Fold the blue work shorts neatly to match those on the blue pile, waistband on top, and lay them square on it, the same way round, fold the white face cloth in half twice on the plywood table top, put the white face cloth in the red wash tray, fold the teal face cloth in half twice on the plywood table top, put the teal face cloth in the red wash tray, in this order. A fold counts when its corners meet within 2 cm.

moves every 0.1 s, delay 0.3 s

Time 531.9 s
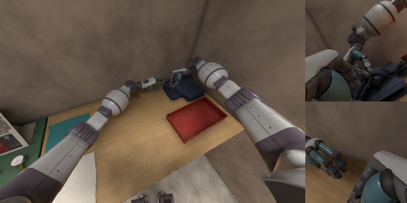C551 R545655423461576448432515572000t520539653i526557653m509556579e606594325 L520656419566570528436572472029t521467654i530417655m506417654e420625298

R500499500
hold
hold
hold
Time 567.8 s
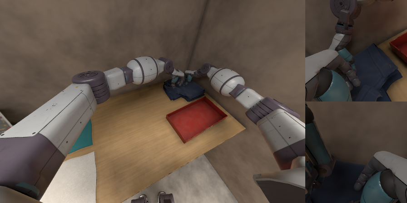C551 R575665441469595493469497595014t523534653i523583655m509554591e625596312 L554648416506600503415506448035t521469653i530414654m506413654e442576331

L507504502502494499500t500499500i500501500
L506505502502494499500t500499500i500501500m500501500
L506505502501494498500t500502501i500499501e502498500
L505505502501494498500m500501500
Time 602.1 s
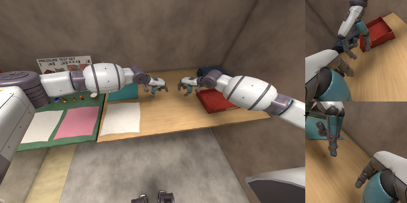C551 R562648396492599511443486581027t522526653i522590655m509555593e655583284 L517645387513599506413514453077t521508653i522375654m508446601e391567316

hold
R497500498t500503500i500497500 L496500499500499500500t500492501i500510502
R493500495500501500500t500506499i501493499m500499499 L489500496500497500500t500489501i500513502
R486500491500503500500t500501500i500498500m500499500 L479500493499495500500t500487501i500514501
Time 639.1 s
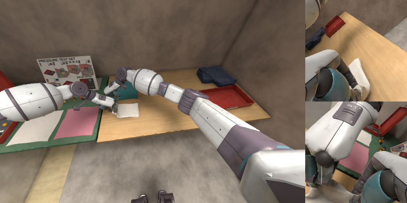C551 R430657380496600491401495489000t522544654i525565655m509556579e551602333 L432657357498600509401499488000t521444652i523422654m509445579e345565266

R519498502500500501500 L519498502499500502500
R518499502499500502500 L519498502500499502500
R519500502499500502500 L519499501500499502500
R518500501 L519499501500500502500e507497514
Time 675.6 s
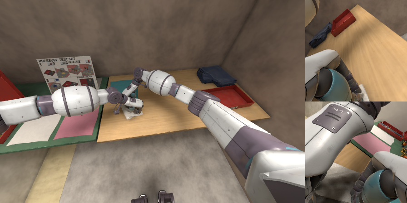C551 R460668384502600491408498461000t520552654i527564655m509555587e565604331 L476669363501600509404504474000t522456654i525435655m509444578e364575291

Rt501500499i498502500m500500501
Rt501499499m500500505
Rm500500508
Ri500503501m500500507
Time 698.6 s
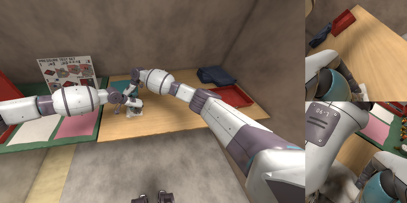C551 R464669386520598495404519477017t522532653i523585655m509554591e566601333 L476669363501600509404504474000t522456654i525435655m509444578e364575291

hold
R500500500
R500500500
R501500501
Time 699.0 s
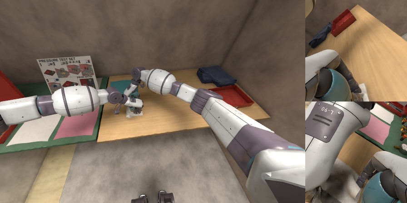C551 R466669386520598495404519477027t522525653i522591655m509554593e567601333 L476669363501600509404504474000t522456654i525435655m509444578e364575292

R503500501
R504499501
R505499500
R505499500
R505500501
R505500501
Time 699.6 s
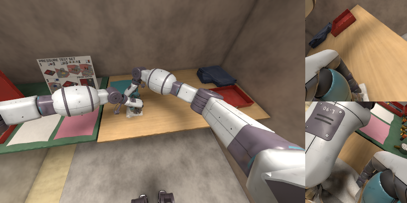C551 R467669387520598495404519477027t522525653i522591655m509554593e568601333 L476669363501600509404504474000t522456654i525435655m509444578e364575291

R505501501
R505501500
R505500500
R504500500
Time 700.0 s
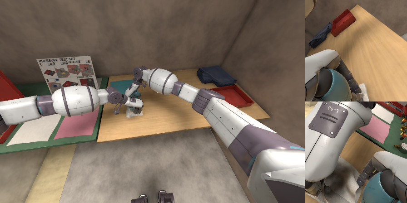C551 R469668387520598496404519477027t522525653i522591655m509554593e570601332 L476669363501600509404504474000t522456654i525435655m509444578e364575292

R504500501
R504500500
R503500500
R502500500
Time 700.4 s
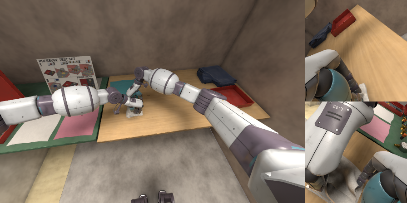C551 R471668387520598496404519477027t522525653i522591655m509554593e571602332 L476669363501600509404504474000t522456654i525435655m509444578e364575292

hold
hold
hold
R500500501t500502500i500497500
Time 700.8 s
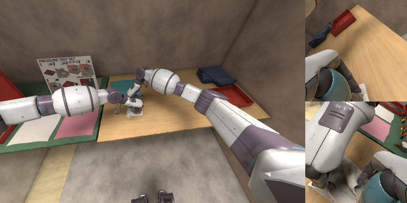C551 R472668387520598495404519477027t522525653i522591655m509554593e572602332 L476669363501600509404504474000t522456654i525435655m509444578e364575292

R499499501500500501500t500503500m500500499
R498498502500501502500t500507499i501494499m500500497
R498498502500501502500t500500501i500499500m500501500
R498498502500502502500t500502500i500496500m499500500
R498497502500502503500t500498501i500501501m500500502
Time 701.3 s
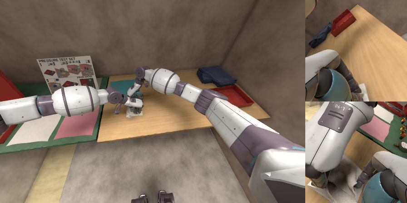C551 R472668388520598495404518477024t522527653i522589655m509554592e572602332 L476669363501600509404504474000t522456654i525435655m509444578e364575291

R498497501500502503500t500499500i500501500m500500501
R498497500499502503500
R498497500499502503500
R498497500500502503500
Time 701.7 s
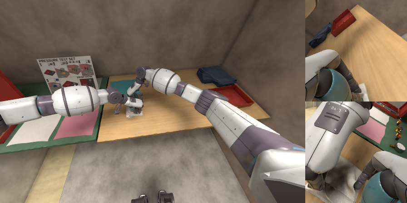C551 R471667388516599495403514480022t521529653i522587655m509554592e573602331 L476669363501600509404504474000t522456654i525435655m509444578e364575291

R498497500500502503500
R499497500500502503500
R499497500499502502500
R499497499499502502500
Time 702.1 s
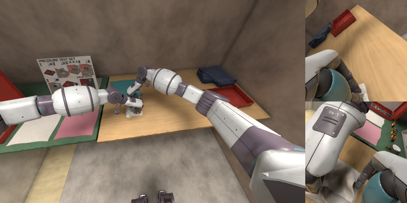C551 R470666388511599494402510483023t521528653i522588655m509554593e574603331 L476669363501600509404504474000t522456654i525435655m509444578e364575291

R498498499500502503500
R499498499500503503500
R500497499499503503500
R500496500500502503500
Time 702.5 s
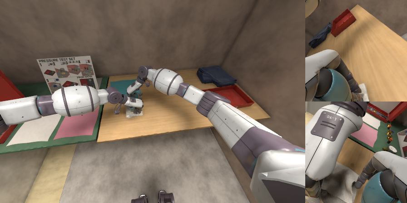C551 R469664388508599493401507486023t521528653i522588655m509554593e576604330 L476669363501600509404504474000t522456654i525435655m509444578e364575291

R499497500500502502500
R499498499500502502500
hold
R500500499499501501500
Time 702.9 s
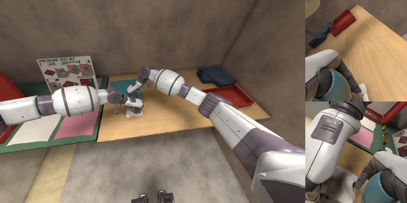C551 R469663388503600492401503489023t521528653i522588655m509554593e578606329 L476669363501600509404504474000t522456654i525435655m509444578e364575292

hold
R500500500500500501500
hold
hold
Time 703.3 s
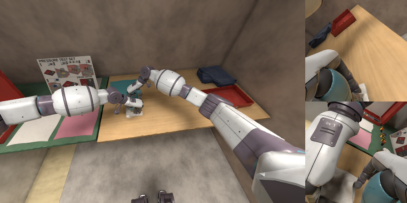C551 R468662388501600491400501492023t521528653i522588655m509554593e579606328 L476669363501600509404504474000t522456654i525435655m509444578e364575292

R501500500t500502500i500499500 L499498500
R502500499500500501500t500505500i500495500 L499497500
R504500498500500502500 L498495499
R505500497499499502500t500504500i500495500 L497493498
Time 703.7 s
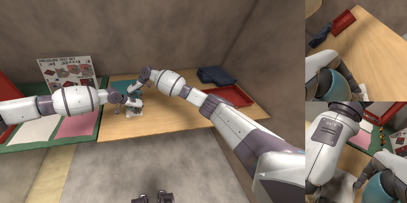C551 R468662388501600492400500491023t521528653i522588655m509554593e579607328 L476669363501600509404504474000t522456654i525435655m509444578e364575292

R505500497499499503500t500503499m500500499 L496491499
R504500496500499503500t499500500i500499500m499500500 L496491499
R504501496500500503500t500501500i500498500m499500500 L496491499
R504501497499500503500t500503500i500495499m500500499 L496491499
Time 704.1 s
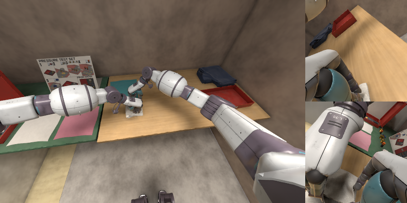C551 R470662387498600491400497491016t522533653i523583655m509554593e581607327 L475667363501600510404504474000t522456654i525435655m509444578e363574291

R504501498499499503500t500499500i500499500m501500500 L496492499
R503500498500499503500t500499500i500502500 L497493499
R503500499500499502500m500500501 L497493500
R502500499 L498495500
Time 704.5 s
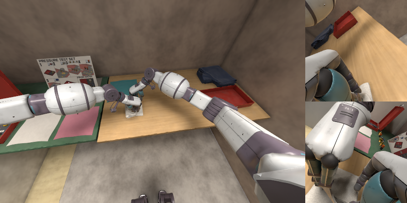C551 R472663385494599491401493490012t521535653i523580654m508554592e584609325 L473663362501600510404504474000t522456654i525435655m509444578e361572289

R501500499499500501500
hold
R500501500500500500500
hold
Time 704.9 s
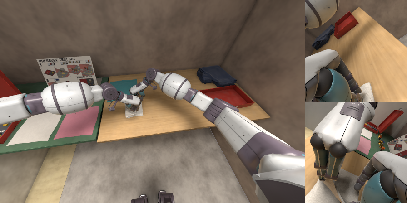C551 R472662385491599491401490489015t521533653i523583655m509554593e586610323 L472661362501600510404504474000t522456654i525435655m509444578e360571288

hold
hold
R500499500t500496500i499504500 L498498499
R500499501t500494500i499506500 L497497499
R500498502 L496494500
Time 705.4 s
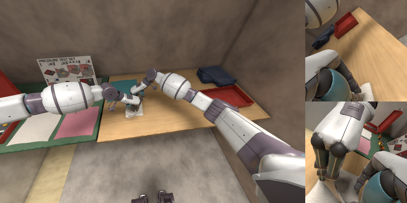C551 R472663385491599490401490489015t521533653i523583655m509554593e586611323 L472661362501600509404504474000t522456654i525435655m509444578e360571288

R500497503e501496503 L495493499
R500497503e501495503 L493492499
R501497503 L492492499
R500497503 L491491500
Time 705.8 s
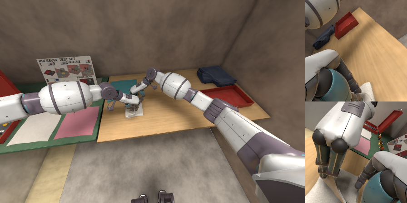C551 R472662385491599490401490489023t521528653i522588655m509554593e586610323 L471659362501600510404504473000t522456654i525435655m509444578e359570287

R499497503 L491492500e495492496
R498498502 L492493500
R499499502 L493493500
R500500502 L494495500
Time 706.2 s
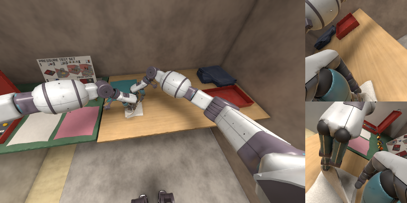C551 R472661387491599490401490489023t521528653i522588655m509554593e586609325 L467655362501600510404504473000t522456654i525435655m509444578e357568285

R500500501 L496497500
L498499500
L499500500
R500500500
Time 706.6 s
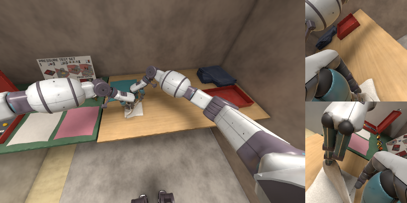C551 R472660387491599490401490489023t521528653i522588655m509554593e585608325 L465653362501600510404504473000t522456654i525435655m509444578e355566283

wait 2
R500499500
R499496501t500496500i499504500 L500499500
R499493502500500499500t500493500i499507500 L499499500
R498488502500500497500t500490500i499510500 L498498500
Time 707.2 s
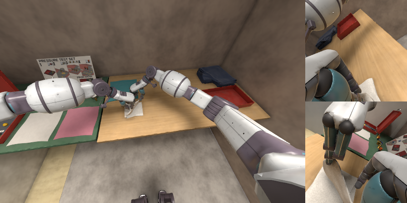C551 R472660387491599490401490489023t521528653i522588655m509554593e585608325 L464653362501600509404504473000t522456654i525435655m509444578e355566283

R498485502500500496500t501491500i500508500 L498498499
R496482501500500496500t500494500i500505500 L497497499
R495482500500500497500 L496497499
R492482500 L494497499
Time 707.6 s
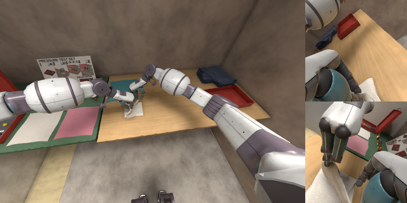C551 R471656388494599490401492489036t521520653i521597655m509554593e584607326 L464652362501600509404504473000t522456654i525435655m509444578e355565283

R490482499 L493496498
R487484498 L492495498
R485485498 L491495498
R485485499 L489495498
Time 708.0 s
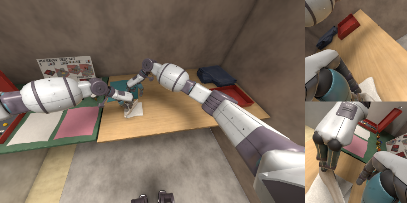C551 R469649388497599490401496489041t521516653i521600655m508554593e582602329 L462651361501600510404503474000t522456654i525435655m509444578e353565281

R485487498 L489495498
R484489497 L489495498
R483490496e489492506 L488495497
R484491497e490492506 L488496497
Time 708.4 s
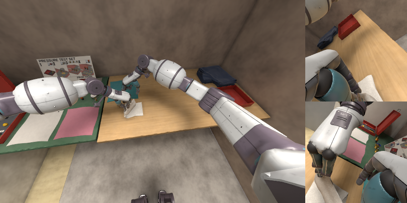C551 R463642388497599490401496489041t521516653i521600655m508554593e578600332 L458649360501600510404504473000t522456654i525435655m509444578e351564278

R485492497501500500500e489495504 L488496498
R488497496e491499502 L490498498
R491497497e493499502 L493498499
R495499499500500500500 L497499499
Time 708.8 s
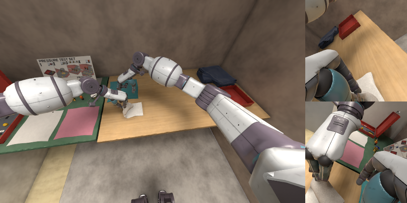C551 R456638386497599490401496489041t521516653i521600655m508554593e574597334 L453647359501600510404504473000t522456654i525435655m509444578e349563274

hold
hold
hold
hold
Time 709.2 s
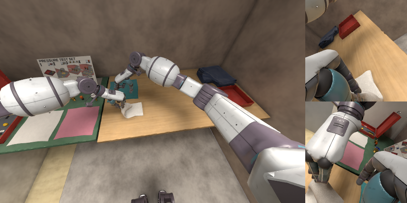C551 R453637386497600491401496489041t521516653i521600655m508554593e571597335 L450646359501600509404504473000t522456654i525435655m509444578e348562272

hold
hold
Rt500502500
R499500500t500506500i500496500 L497501499500501500500
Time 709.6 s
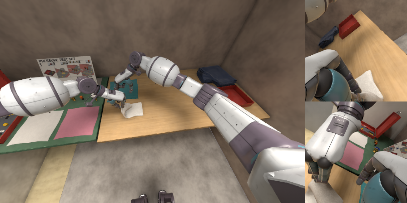C551 R453637386497600491401496489041t521516653i521600655m508554593e571597335 L450646359501600509404504473000t522456654i525435655m509444578e347562272

R497500499t500506500i500493500 L493502498
R495501499t500505500i500490500 L489503496500501500500
R493501499500499500500t500504500i500495500 L486505495500501500500
R491502498i500496500 L484507495500502500500e495498491
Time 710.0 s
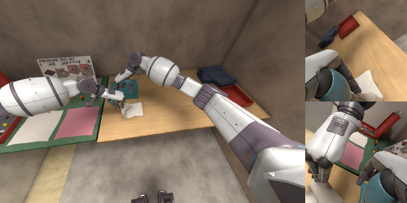C551 R452637386497600491401496489037t521519653i521598655m508554593e570597335 L449646358501600509403504474000t522456654i525435655m509444578e347562272

R490503498t500503500i500498500 L483508495
R490504498t500503500 L483508495500501501500
R489504497t501502500i501496499m500500499 L485510494
R488505496t501500500i500499500m500500501 L486511495
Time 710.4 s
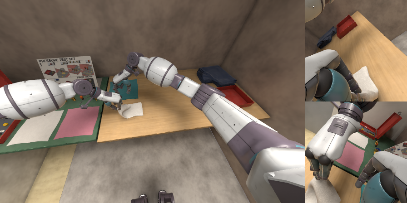C551 R449638385497600491401496488029t521524653i522591655m508554593e568597335 L443649357501600510403504476000t522456654i525435655m509444578e346562268

R488507496t501500500i500499500m500500501 L486513494
R487508496t500504500i500496500m500500499 L486515494
R487508495t500501500i500501500m500501500 L487515495
R487509495m500501500 L488515496
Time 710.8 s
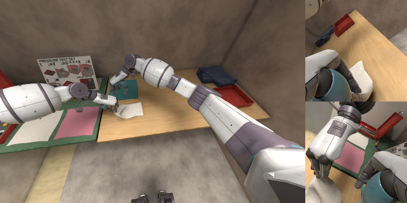C551 R444640384497600491401496488026t522525653i522589655m509554593e564598335 L437653354501600510403503477000t522456654i525435655m509444578e343563264

R488511496m500500501 L488515496
R489511496 L490514496
R490510496 L492513496
R493509497 L494510498
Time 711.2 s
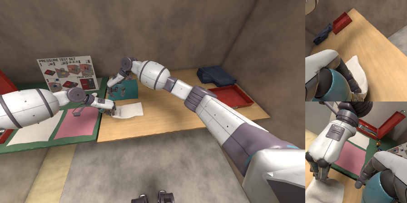C551 R439644382497600490401496488025t522527653i522589655m509555593e560599334 L431660352501600509403503477000t522456654i525435655m509444578e342565260

R495507498 L495507499e500499500
L497504499
hold
R500500500
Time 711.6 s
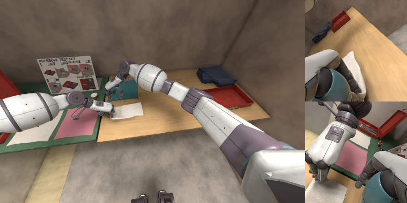C551 R435648380497600491401496488025t522527653i522590655m509554593e557601333 L428664351501600509403503477000t522456654i525435655m509444578e342567258

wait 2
R496502499t500503500i500497500
R492505498t500502500i500498500
R488508496t500505499i500494499m500500497
R486511496500499500500t500501500i500498500m500500499
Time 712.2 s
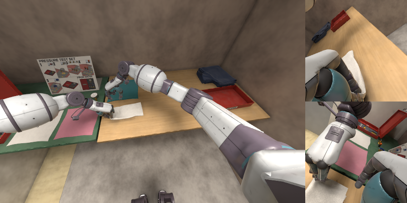C551 R435648380497600491401496488025t522527653i522590655m509554593e556602333 L428665351501600509403503477000t522456654i525435655m509444578e342566258

R485514495 L500500500
R484516494t500503500i501497500m500500499e489504498
R486518494501500501500t500501500i500499500m500500501e490505497
R487518494t500502500i500497500
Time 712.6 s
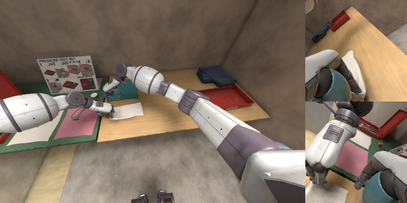C551 R430652379497599490401496488019t522530653i523585654m509554591e552603332 L428665351501600509403503477000t522456654i525435655m509444578e342566258

R488518493t499499500i499501500
R489521493
R492521495
R496519497
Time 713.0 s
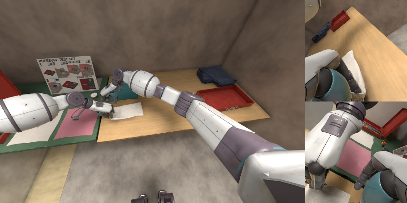C551 R424659376497600491401495487018t522531653i523584655m509554592e547605331 L428665351501600510403503477000t522456654i525435655m509444578e342566258

R499515499
R500511500
R500505500
hold
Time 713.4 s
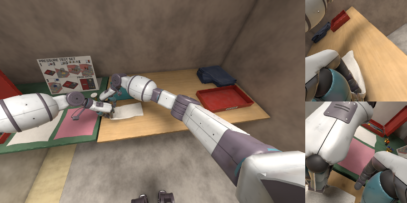C551 R420667374497600491401495487019t521531653i523585655m509554593e543608328 L428665351501600509403503477000t522456654i525435655m509444578e342566258

hold
hold
R500502500
R500503500
R500503500
